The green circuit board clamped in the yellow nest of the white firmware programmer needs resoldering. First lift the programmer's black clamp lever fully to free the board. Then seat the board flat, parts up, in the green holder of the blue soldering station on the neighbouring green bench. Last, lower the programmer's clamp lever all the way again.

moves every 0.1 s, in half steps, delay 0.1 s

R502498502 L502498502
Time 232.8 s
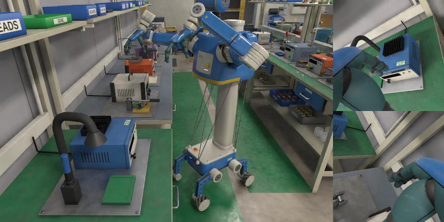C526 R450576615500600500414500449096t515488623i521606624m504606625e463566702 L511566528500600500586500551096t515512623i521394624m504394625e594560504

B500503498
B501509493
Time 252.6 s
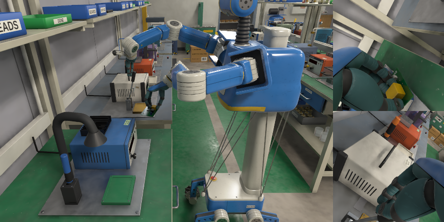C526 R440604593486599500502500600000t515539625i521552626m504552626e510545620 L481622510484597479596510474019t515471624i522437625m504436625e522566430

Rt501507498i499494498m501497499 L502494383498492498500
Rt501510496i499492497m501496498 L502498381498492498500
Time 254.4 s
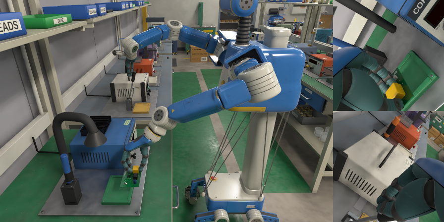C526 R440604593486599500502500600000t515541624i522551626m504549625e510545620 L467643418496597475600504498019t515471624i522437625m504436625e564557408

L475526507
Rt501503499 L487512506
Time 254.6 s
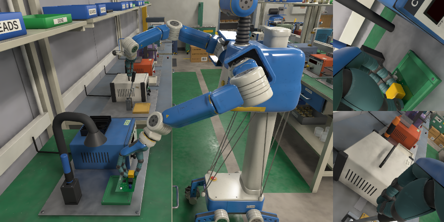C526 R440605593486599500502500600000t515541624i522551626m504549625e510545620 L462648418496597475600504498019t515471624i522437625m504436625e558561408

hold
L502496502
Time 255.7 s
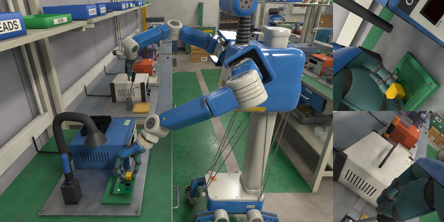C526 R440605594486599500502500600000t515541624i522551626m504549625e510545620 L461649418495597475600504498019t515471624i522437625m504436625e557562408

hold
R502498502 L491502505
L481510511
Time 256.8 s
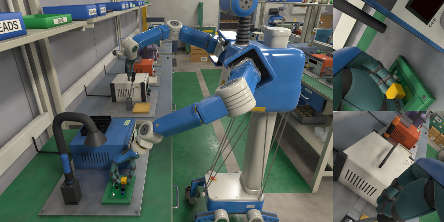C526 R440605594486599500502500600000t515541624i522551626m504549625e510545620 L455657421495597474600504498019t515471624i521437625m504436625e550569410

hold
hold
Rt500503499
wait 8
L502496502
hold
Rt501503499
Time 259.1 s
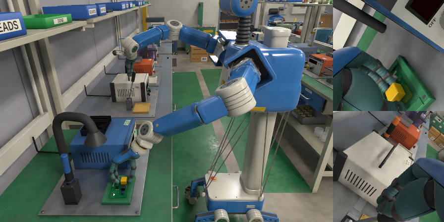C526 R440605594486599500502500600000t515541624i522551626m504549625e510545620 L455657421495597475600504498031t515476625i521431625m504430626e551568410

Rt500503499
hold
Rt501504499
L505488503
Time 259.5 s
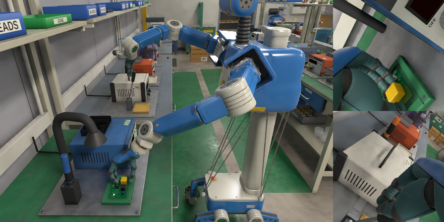C526 R440605594486599500502500600000t515541624i521551626m504549625e510545620 L455657421495597475600504498034t515478625i521428625m504429625e551568410

R504498501 L507476505
R514500502500500502500 L515460504
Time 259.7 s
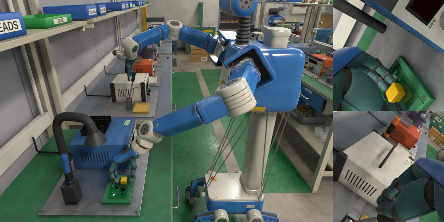C526 R440605593486599500502500600000t515541624i522551626m504549625e510545620 L455655421495597475600504498034t515478625i521428625m504429625e551568410

R529502502501500504500 L525446503t500507500i500494501m500493500
R545504502499500508500 L538432499t500513500i500487501m500487500
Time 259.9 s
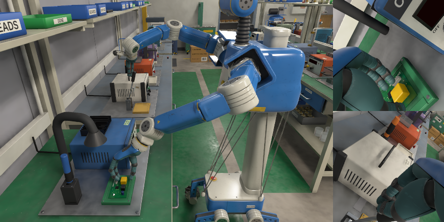C526 R441605593484599501502500600000t515541624i522551626m504549625e511544622 L457651421495597474600504498037t515479625i521427625m504427626e554565409

R563510500499500510500 L552422495i500489500
R579518499500500514500 L565414491
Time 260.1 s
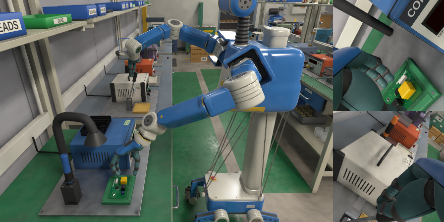C526 R445606593481598500502500600000t515541624i522551626m504549625e513543626 L461644420495597474600504498055t515488625i521418626m504418626e559560408

R589528500500500518500 L571412486
R593540499501500520500 L571418484
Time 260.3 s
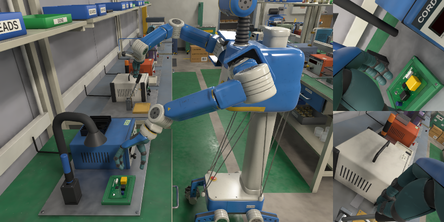C526 R453608593474597501502500600000t515541624i522551626m504549625e516543630 L468636419495597474600505498059t515490625i521416625m504416626e567554407

R593550499501500520500 L565428485
R587560500501500520500 L555440488
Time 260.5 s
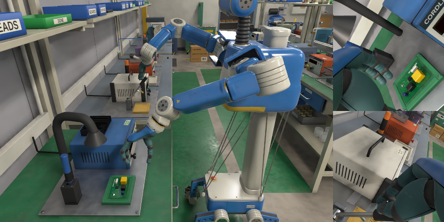C526 R461613593467594501502500600000t515541624i522551626m504549625e517544634 L474629417495597474600505498059t515490625i521416625m504416625e575549408

R579568501499500520500 L545448490
R571578500499500520500t500503499 L537460491
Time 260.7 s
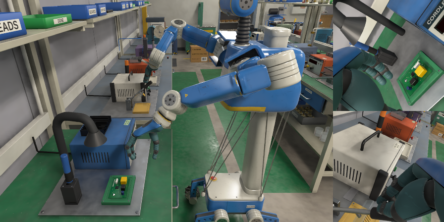C526 R466617593461592501502500600000t515541624i522551626m504548624e518545635 L478625416495597474600505498059t515490625i521416625m504416625e578548408

R563582502501500520500 L529468494
R551582501500500518500 L518482500
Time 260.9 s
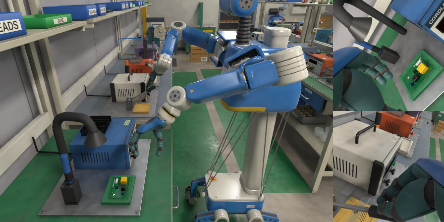C526 R472624593454589501502500600000t515541624i521551626m504548624e518548637 L481621415495597475600505498059t515490625i521416625m504416625e583545409

R539576503500502516500
R529570502500500512500e482544484
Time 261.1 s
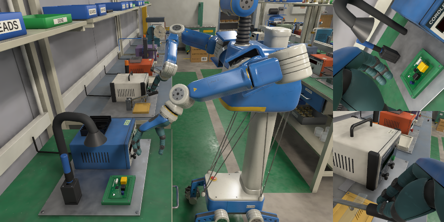C526 R476631592448586501502500600000t515541624i521551626m504547624e516553636 L483620415495597475600504498059t515490625i521416625m504416625e585544409

R523562503499500510500
R516554502499500506500 L500496502
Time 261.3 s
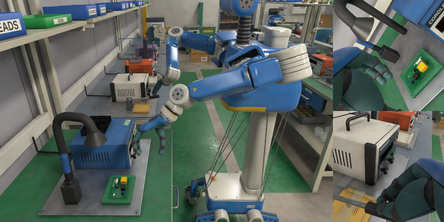C526 R477637592444583501502500600000t515541624i521551626m504547624e514557635 L482620415495597475600504498059t515490625i521416625m504416625e585544409

R512544502
R506536503500500500500
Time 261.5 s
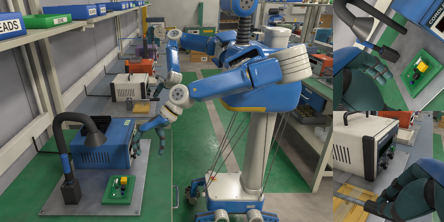C526 R479642592442582501503500600000t515540624i521551626m504546623e513561634 L482620415495597475600504498059t515490625i521416625m504416625e585544409

R505528503
hold
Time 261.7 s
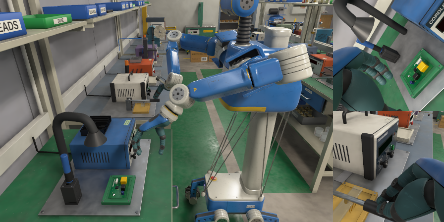C526 R479643592441581502502500600000t515540624i521550626m505544621e513562633 L483620415495597475600505498059t515490625i521416625m504416625e585544409

R503522504
R503506504
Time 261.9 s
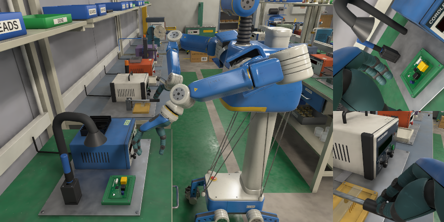C526 R479643592442581502502500600000t515540624i521550626m505544621e512562633 L483620415495597475600505498059t515490625i521416625m504416625e585544409

R505486503t500504499m499507504
R507458505t500495500i500508502m499514505
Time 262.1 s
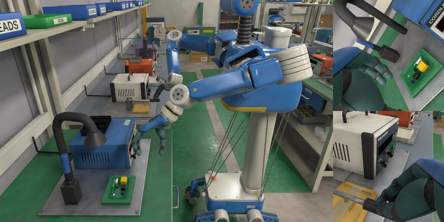C526 R479643592443582501502500600000t515540624i521550626m504544622e513562634 L482620415495597475600504498059t515490625i521416625m504416625e585544409

R507428505t500482501i500519502m499524504e513448506
R510408503t501479500i502526499m500524501e518420502
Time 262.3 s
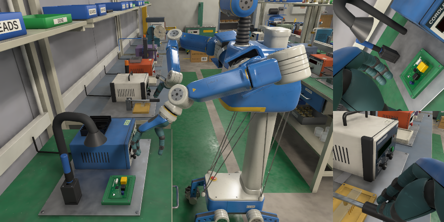C526 R479636593443582501502500600009t515535625i521558627m503558626e514557635 L482620415496597474600504498059t515490625i521416625m504416625e585544409

R514404500t500479499i500521498m500521499e522414499
R516412500t500488499i499513498m501513499e527414494
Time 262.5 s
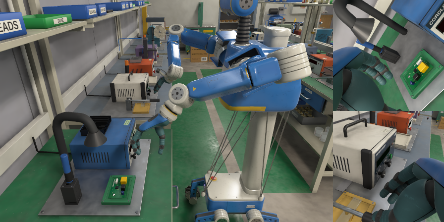C526 R481627593443582501502500600038t516521625i522574626m504573626e516548635 L482620415495597474600504498059t515490625i521416625m504416625e585544409

R512424500e528426496
R510440503
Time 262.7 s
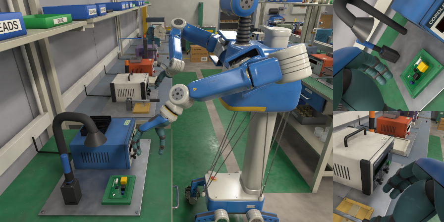C526 R482619592443582501502500600049t515515624i521579625m504579625e519540635 L482620415496597475600504498059t515490625i521416625m504416625e585544409

R508456503
R506476503
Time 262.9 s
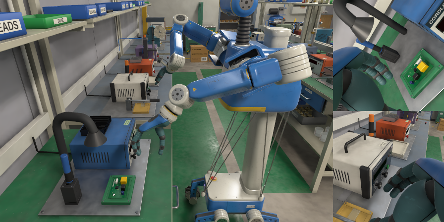C526 R483615592443582501502500600050t515514624i521579625m504580625e521537636 L482620415495597475600504498059t515490625i521416625m504416625e585544409

hold
hold
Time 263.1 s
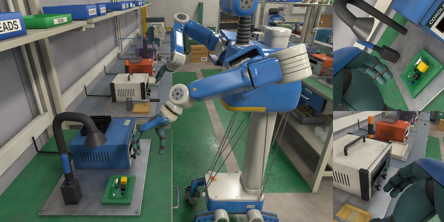C526 R483614593443582501502500600051t515514624i521579625m504580625e522537636 L482620415495597474600504498059t515490625i521416625m504416625e585544409

hold
hold
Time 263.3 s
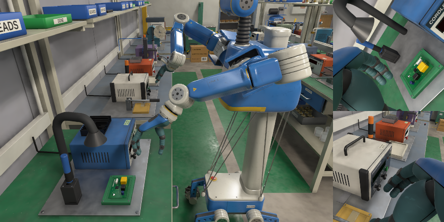C526 R483614593443582501502500600051t515514624i521579625m504580625e522537636 L482620415495597475600504498059t515490625i521416625m504416625e585544409

hold
hold
